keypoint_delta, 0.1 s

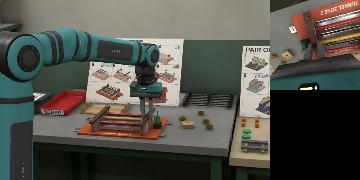R 21 542 1519, 0 100 0, -96 0 28, 17. Camera 598, -1 28 96, 100 4 0

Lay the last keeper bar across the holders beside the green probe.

R501501500514501497485500504
